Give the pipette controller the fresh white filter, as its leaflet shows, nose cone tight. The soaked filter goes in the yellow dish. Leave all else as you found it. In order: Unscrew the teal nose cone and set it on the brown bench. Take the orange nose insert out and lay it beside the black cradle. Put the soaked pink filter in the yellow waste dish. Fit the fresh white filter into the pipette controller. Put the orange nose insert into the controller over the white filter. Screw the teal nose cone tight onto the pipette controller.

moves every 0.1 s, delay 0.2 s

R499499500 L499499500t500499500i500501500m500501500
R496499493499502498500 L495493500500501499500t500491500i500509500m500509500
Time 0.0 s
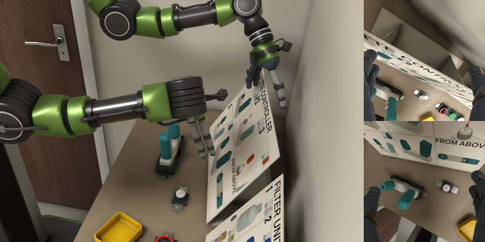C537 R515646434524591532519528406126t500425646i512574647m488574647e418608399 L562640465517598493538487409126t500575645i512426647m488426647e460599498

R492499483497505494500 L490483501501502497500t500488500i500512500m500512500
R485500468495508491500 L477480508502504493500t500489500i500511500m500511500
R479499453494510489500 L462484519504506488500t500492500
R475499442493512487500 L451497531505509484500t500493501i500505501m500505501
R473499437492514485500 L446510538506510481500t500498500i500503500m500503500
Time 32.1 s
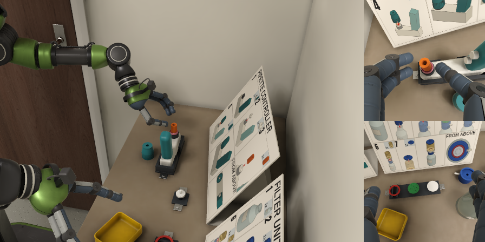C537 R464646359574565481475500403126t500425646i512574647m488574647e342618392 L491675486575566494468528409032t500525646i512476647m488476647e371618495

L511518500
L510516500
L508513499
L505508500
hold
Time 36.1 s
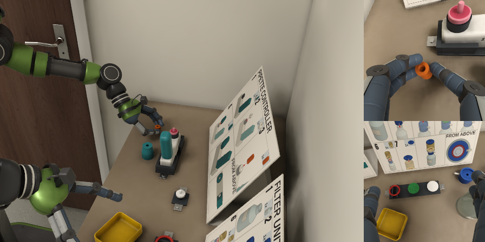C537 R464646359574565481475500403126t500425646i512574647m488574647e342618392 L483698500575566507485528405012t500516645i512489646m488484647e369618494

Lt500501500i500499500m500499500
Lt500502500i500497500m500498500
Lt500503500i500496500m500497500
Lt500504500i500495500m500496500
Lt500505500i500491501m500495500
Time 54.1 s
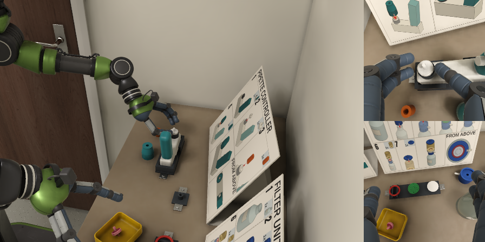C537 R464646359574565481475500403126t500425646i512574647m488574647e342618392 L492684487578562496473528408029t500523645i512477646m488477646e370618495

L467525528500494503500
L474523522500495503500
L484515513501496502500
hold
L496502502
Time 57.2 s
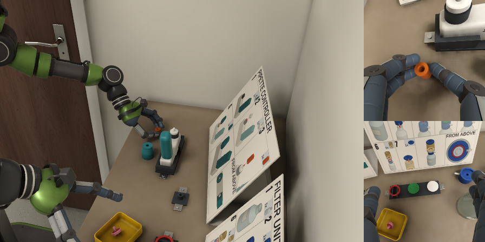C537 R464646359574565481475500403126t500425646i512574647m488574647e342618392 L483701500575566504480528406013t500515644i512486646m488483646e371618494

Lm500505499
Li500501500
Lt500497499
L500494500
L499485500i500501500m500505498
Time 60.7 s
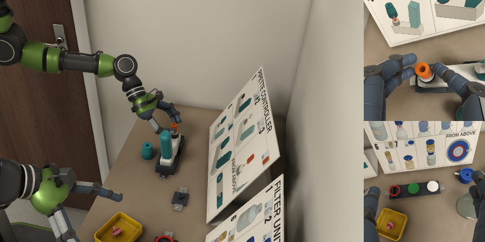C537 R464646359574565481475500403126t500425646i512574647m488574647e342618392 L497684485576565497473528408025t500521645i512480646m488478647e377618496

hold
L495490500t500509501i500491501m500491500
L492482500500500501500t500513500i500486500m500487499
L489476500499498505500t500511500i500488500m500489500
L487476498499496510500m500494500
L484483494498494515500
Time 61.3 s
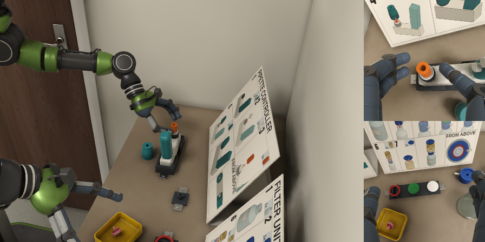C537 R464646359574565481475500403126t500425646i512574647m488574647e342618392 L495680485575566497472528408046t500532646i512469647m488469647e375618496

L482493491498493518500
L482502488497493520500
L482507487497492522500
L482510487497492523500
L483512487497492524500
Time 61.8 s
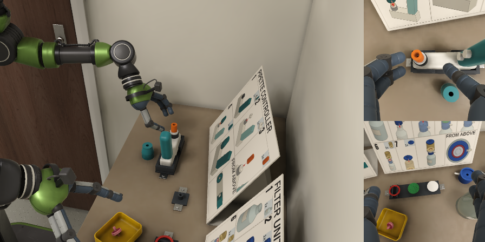C537 R464646359574565481475500403126t500425646i512574647m488574647e342618392 L488677482556583501476518405053t500536645i512465647m488465647e375618496

L484513488497492524500
L485515489497492524500
L486517490497492523500
L487518491497492522500
L486517491497492521500
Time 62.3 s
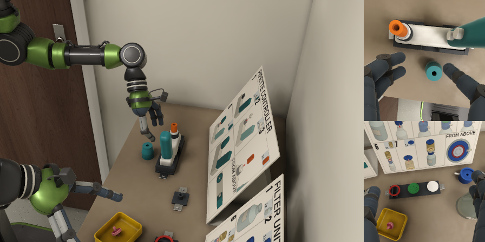C537 R464646359574565481475500403126t500425646i512574647m488574647e342618392 L481683477525597502483506402053t500536645i512465647m488465647e384618496

L487515492498493519500
L490510494498495514500
hold
hold
hold
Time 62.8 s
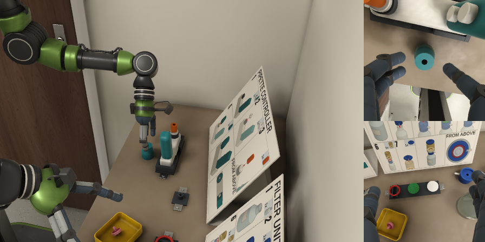C537 R464646359574565481475500403126t500425646i512574647m488574647e342618392 L476689474501600500491500400053t500536645i512465647m488465647e392617495

L499499500
hold
L499504500t500498500i500502500m500502500
L499512500t500492499i500506499m500506499
L499521500t500497500i500502500m500502500
L499527500t500491498i500507499m500507499
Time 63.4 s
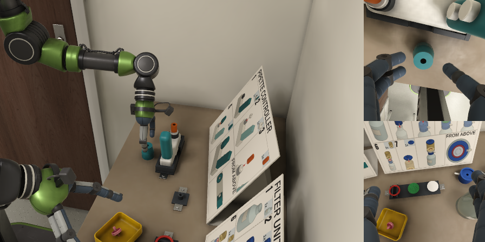C537 R464646359574565481475500403126t500425646i512574647m488574647e342618392 L476691474500600500492500400049t500533645i512467646m488467647e393617495

L500527500t500502500i500499500m500499500
L500524500t500503501
L499517500
hold
L499503500
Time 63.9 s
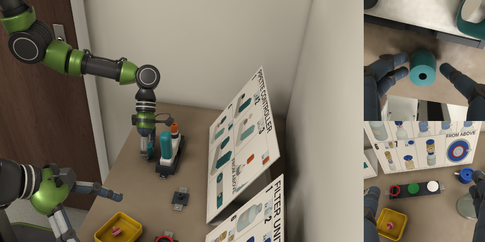C537 R464646359574565481475500403126t500425646i512574647m488574647e342618392 L476700473500600500492500400046t500532645i512469646m488469646e396616495

hold
Lt500495500i500504501m500504501
hold
Lt500495500i500505500m500505500
Lt500495500i500505500m500506500
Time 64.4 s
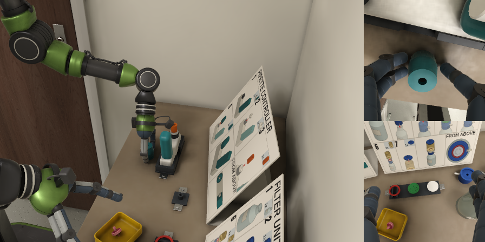C537 R464646359574565481475500403126t500425646i512574647m488574647e342618392 L476702473500600500492500400044t500531646i512469647m488470647e396616495

Lt500497499i500503499m500503499
Lt500490497i500508498m500508498
Lt500485495i500511497m500511497
hold
Li500511497m500511497
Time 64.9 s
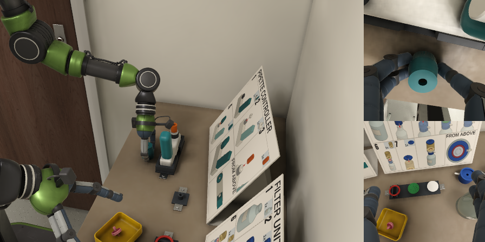C537 R464646359574565481475500403126t500425646i512574647m488574647e342618392 L476702473500600500492500400032t500524645i512475646m488475646e396616495

Lt500489497
hold
Li500510498m500510498
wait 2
L499489500500493500500t500490497m500509497
L500476501500487500500i500509498
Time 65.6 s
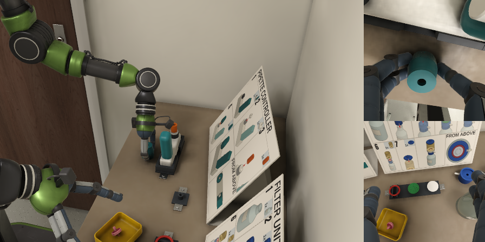C537 R464646359574565481475500403126t500425646i512574647m488574647e342618392 L476702473500600500492500400032t500524645i512475646m488475647e396616495

L501461501500481500500t500491498i500508498m500508498
L501451502500479500500
L502444502500478500500
L504441503500478500500
L505440504500477500500
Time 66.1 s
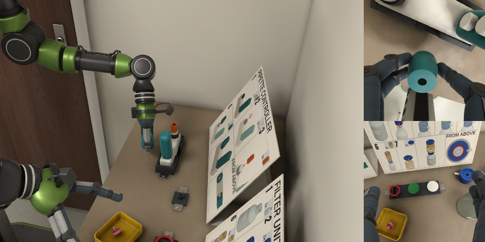C537 R464646359574565481475500403126t500425646i512574647m488574647e342618392 L477687474500600500516500401032t500524645i512475646m488475646e389617495

L507440505500476500500
L508441506500475500500t500492498
L511442507500475500500i500507498m500507498
L515443509500474500500
L519450511500474500500
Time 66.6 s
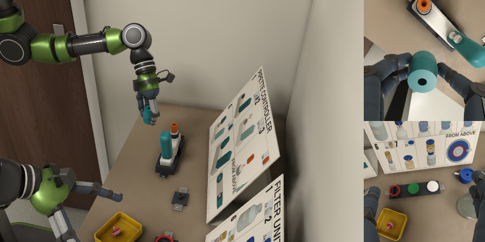C537 R464646359574565481475500403126t500425646i512574647m488574647e342618392 L480665476500600500545500411032t500524645i512475646m488476646e385618495

L524475514500475500500
L528503516500475500500
L525530515500476500500
L520545512500477500500
L514553509500477499500
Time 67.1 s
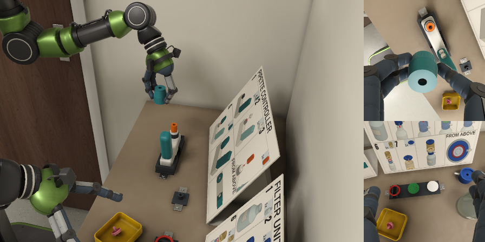C537 R464646359574565481475500403126t500425646i512574647m488574647e342618392 L489653481500600500574500433032t500525645i512475646m488476646e391617495

L511553508501478499500
L512542508501479499500
L512529508501480499500
L510515506500486499500
hold
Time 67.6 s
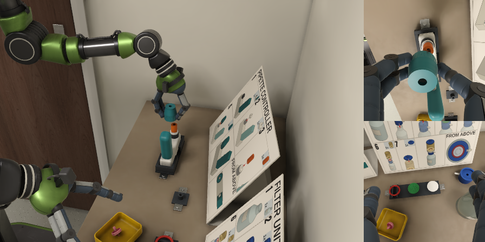C537 R464646359574565481475500403126t500425646i512574647m488574647e342618392 L496674485500600500593500462032t500525645i512475646m488476646e394616495

hold
hold
hold
hold
hold
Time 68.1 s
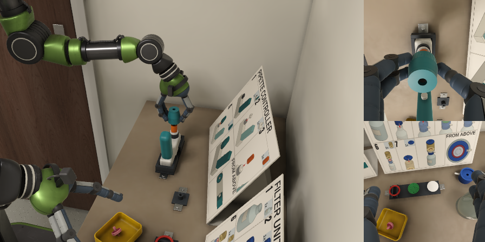C537 R464646359574565481475500403126t500425646i512574647m488574647e342618392 L498676486500600500595500468032t500525645i512475646m488476646e394616495

L499502500
L499505500
L499513500
L499519500
L499524500
L499524500
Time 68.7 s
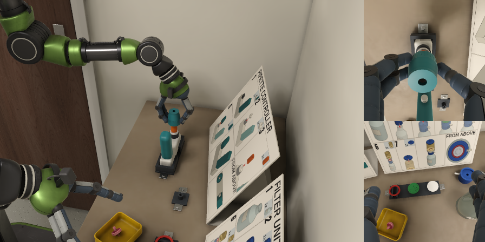C537 R464646359574565481475500403126t500425646i512574647m488574647e342618392 L498678486500600500595500468032t500525645i512475646m488476646e394616495

L499521500
L499516500
L498511500
L499506500500501500500
L499503500500511500500
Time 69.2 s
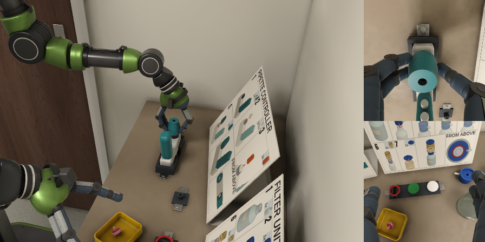C537 R464646359574565481475500403126t500425646i512574647m488574647e342618392 L498687486500600500595500468032t500525645i512475646m488476646e396616495

L499500500500523500500
L499500500500541500500
L499500500500555500500
L499500500500565500500
L499500499499569499500
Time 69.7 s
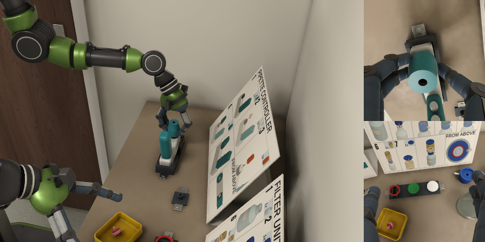C537 R464646359574565481475500403126t500425646i512574647m488574647e342618392 L497688486499600501581501442032t500525645i512475646m488476646e398616496

L499500500499570499500
L499500500499570500500
L499500500499571500500
L499500500500571501500t500490497i500508498m500508498
L498500500500571501500
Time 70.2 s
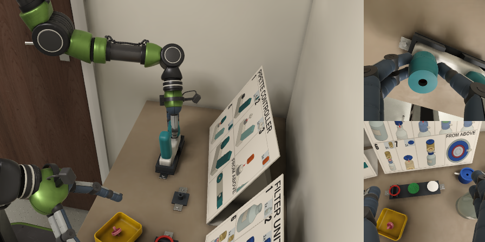C537 R464646359574565481475500403126t500425646i512574647m488574647e342618392 L497688486501600501488501401032t500525645i512475646m488476646e415609498

L498500501500570501500
L498499501501570501500
L497499501501570501500
L497499501501570501500t500489497i500509498
L498500501501570501500
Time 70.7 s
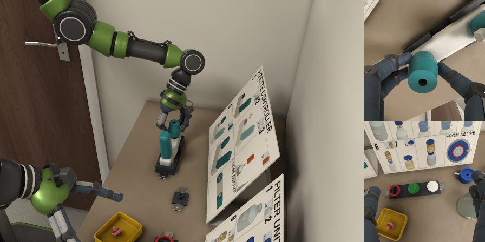C537 R464646359574565481475500403126t500425646i512574647m488574647e342618392 L497689486502600500410501457032t500525645i512475646m488476646e432600495

L498500501502571501500
L498500501502571501500
L498500501502571500500
L498500501501570500500
L498500501501570500500
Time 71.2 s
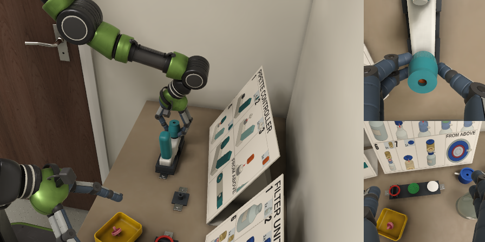C537 R464646359574565481475500403126t500425646i512574647m488574647e342618392 L497689486501600499415501553032t500524645i512475646m488476646e432599488

L499500501501570500500
L499500501502571500500
L499500501502571499500
L500500501501571499500
L500500501501571499500
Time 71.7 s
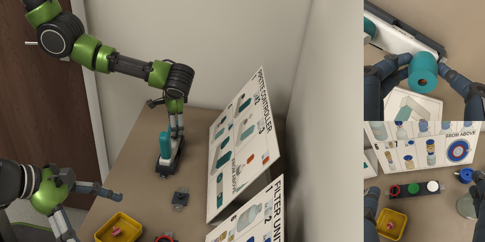C537 R464646359574565481475500403126t500425646i512574647m488574647e342618392 L497689486499600499498501600032t500524645i512475646m488476646e417609487

L500500501501570499500
L500500500500570498500
L500499500500567498500
L500499500500564498500t500491498i500508498
L501499500500549497500t500496499i500504499m500503499
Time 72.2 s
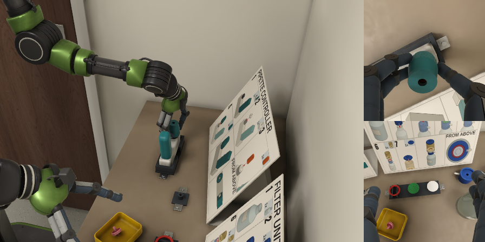C537 R464646359574565481475500403126t500425646i512574647m488574647e342618392 L497689486498600500577502564032t500524645i512475646m488476646e403614491

L501499501t500501500i500499500m500499500
L501499501499512498500t500502500i500498500m500498500
Lt500503500i500497500m500497500
Lt500504500i500496500m500496500
Lt500505500i500496500m500495500
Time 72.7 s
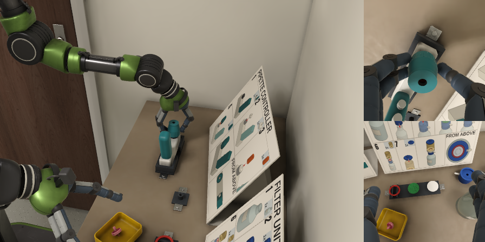C537 R464646359574565481475500403126t500425646i512574647m488574647e342618392 L498689486500600500599500517036t500526645i512473646m488474646e396616493

L499499500
Lm500498500
L498500500500486500500t500501500
L498500500500466500500
L498500500500448500500
